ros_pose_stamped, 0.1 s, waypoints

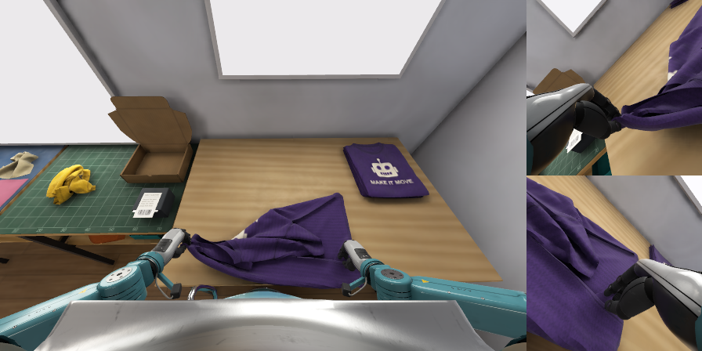R 258 -275 40, -1 0 -100, 100 -6 -1, 5, tips 12 36 123, 24 55 127, 2 57 126. L 286 251 100, 17 -1 -99, -98 8 -17, 0, tips 11 -43 123, 21 -55 125, 5 -57 125. Base. Head 0 52. Camera 115 0 688, 62 0 -79, 0 -100 0
right_pose: {position: {x: 0.2583, y: -0.2746, z: 0.0401}, orientation: {x: -0.727, y: -0.686, z: 0.002, w: 0.002}}
right_gripper: {position: 0.0053}
right_thumb: {thumb_x: 0.0125, thumb_y: 0.0358, thumb_z: 0.1229}
right_index: {index_x: 0.0239, index_y: 0.0554, index_z: 0.1271}
right_middle: {middle_x: 0.0020, middle_y: 0.0567, middle_z: 0.1265}
left_pose: {position: {x: 0.2856, y: 0.2510, z: 0.1000}, orientation: {x: -0.677, y: 0.731, z: -0.063, w: 0.058}}
left_gripper: {position: 0.0000}
left_thumb: {thumb_x: 0.0106, thumb_y: -0.0431, thumb_z: 0.1227}
left_index: {index_x: 0.0209, index_y: -0.0548, index_z: 0.1248}
left_middle: {middle_x: 0.0047, middle_y: -0.0569, middle_z: 0.1253}
base: {forward: 0.0000, left: 0.0000, turn_left: 0.000}
head: {pan: 0.000, tilt: 0.908}

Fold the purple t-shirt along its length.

right_pose: {position: {x: 0.2532, y: -0.2821, z: 0.0394}, orientation: {x: -0.736, y: -0.677, z: -0.008, w: -0.006}}
right_gripper: {position: 0.0168}
right_thumb: {thumb_x: 0.0134, thumb_y: 0.0328, thumb_z: 0.1232}
right_index: {index_x: 0.0225, index_y: 0.0631, index_z: 0.1275}
right_middle: {middle_x: 0.0037, middle_y: 0.0599, middle_z: 0.1254}
left_pose: {position: {x: 0.2854, y: 0.2513, z: 0.1002}, orientation: {x: -0.674, y: 0.734, z: -0.062, w: 0.059}}
left_thumb: {thumb_x: 0.0203, thumb_y: -0.0777, thumb_z: 0.1025}
left_index: {index_x: 0.0195, index_y: -0.0310, index_z: 0.1122}
left_middle: {middle_x: 0.0049, middle_y: -0.0436, middle_z: 0.1182}
base: {forward: 0.0000, left: -0.0001, turn_left: 0.000}
head: {pan: 0.004, tilt: 0.910}
